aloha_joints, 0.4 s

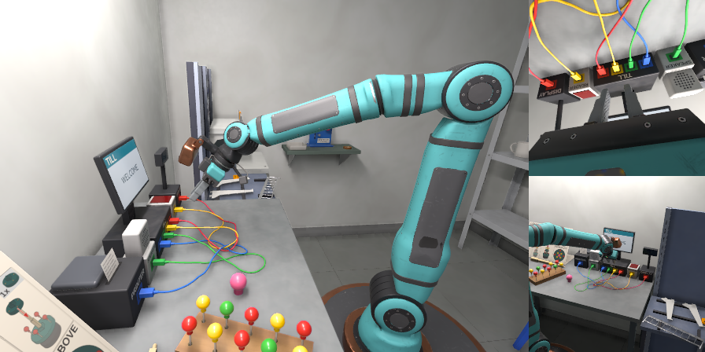R joints 45 -9 119 27 36 -42, 543 -391 913, 60 -22 -77, 34 94 0, 26. Camera 703 370 1249, -43 -83 -34, -89 45 3
[0.777, -0.149, 2.076, 0.476, 0.620, -0.735, 0.24]

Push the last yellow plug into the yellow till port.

[0.783, -0.162, 2.071, 0.468, 0.639, -0.727, 0.24]
